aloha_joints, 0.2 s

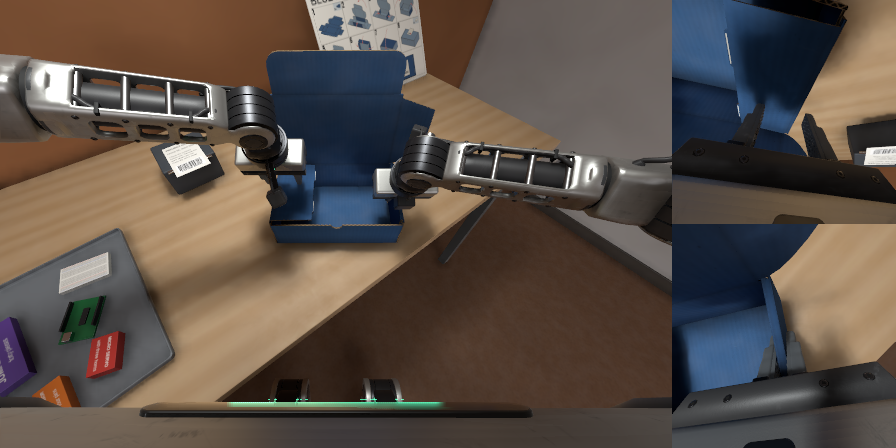R joints 67 37 -89 105 41 -74 -105, 494 -126 42, 47 0 -88, 0 -100 1, 8. L joints 91 32 -108 105 61 -68 -98, 497 108 94, 41 0 -91, 0 100 0, 52. Torso joints 415. Base. Head 0 55. Camera 112 0 477, 57 0 -82, 0 -100 0
[1.593, 0.566, -1.881, 1.833, 1.069, -1.182, -1.719, 0.47, 1.165, 0.646, -1.554, 1.839, 0.716, -1.293, -1.830, 0.08, 0.415, 0.000, 0.000, 0.000, 0.001, 0.959]

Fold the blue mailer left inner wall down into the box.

[1.551, 0.555, -1.899, 1.807, 1.029, -1.151, -1.710, 0.47, 1.166, 0.646, -1.550, 1.839, 0.722, -1.288, -1.830, 0.00, 0.415, 0.000, 0.000, 0.000, 0.001, 0.957]
